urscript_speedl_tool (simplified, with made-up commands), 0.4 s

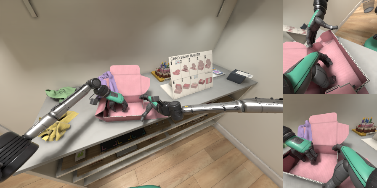R -1 427 368, -70 71 6, 0 -9 100, 96, tips 15 -37 106, 21 120 115, 7 122 115, -13 124 111, -28 116 93. L -133 471 386, -3 100 1, -99 -3 -12, 37, tips 15 -21 124, 24 -73 125, 6 -72 125, -10 -40 66, -22 -39 59. Base. Head -6 33. Camera 489, 1 66 75, 100 -1 0

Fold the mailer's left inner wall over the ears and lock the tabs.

right: speedl(in_tool([0.002, 0.016, -0.002, -0.02, 0.01, 0.01]), a=5)
right: rq_move(0)
right: set_thumb([0.000, 0.015, 0.012])
right: set_index([0.000, 0.002, -0.001])
right: set_middle([0.000, 0.003, -0.004])
right: set_ring([0.001, -0.004, 0.002])
right: set_little([0.000, -0.001, 0.004])
left: speedl(in_tool([0.000, 0.000, 0.000, 0.00, 0.00, 0.00]), a=5)
left: rq_move(133)
left: set_thumb([0.000, 0.000, 0.000])
left: set_index([0.000, 0.000, 0.000])
left: set_middle([0.000, 0.000, 0.000])
left: set_ring([0.000, 0.000, 0.000])
left: set_little([0.000, 0.000, 0.000])
set_base([0.000, 0.000, 0.000])
set_head([0.00, 0.00])
